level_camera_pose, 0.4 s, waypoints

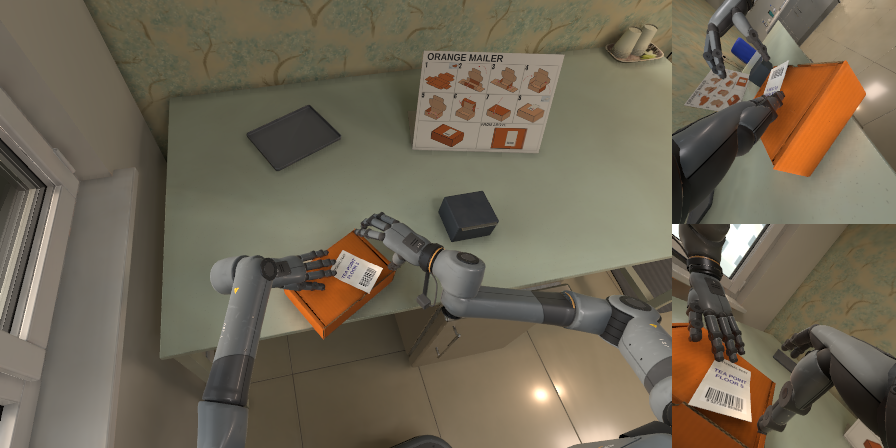R 108 789 457, -41 83 38, -62 -56 55, 96, tips 17 -16 120, 29 101 125, 6 100 125, -17 100 121. L -87 884 402, 1 98 21, -92 9 -38, 28, tips 58 -103 74, 33 -143 96, 6 -153 102, -22 -144 97. Base. Camera 1938, 1 84 55, 100 -2 0
R527697364459583538438444555096t500500500i500500500m500500500r500500500 L478721351501598521408509462028t500500500i500500500m500500500r500500500 B500500500

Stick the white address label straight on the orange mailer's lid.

R534693374461587529430451552096t500502502i501505498m500506500r500508500 L470712347500598521408508462027i500501501m500501501 B500500499
